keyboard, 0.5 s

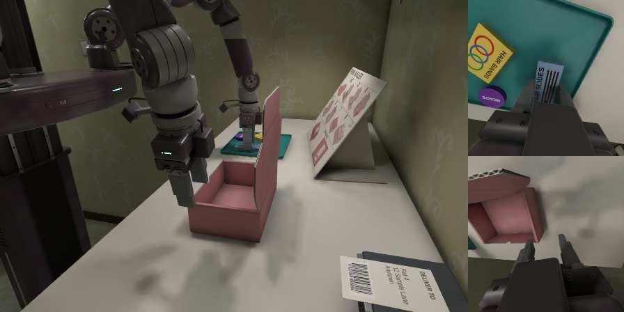R -76 231 438, 6 97 25, -27 26 -93, 50. L 45 343 967, 0 100 1, -23 1 -97, 44. Base. Camera 365, -1 37 93, 100 3 0

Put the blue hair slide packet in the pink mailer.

L> r38 x3
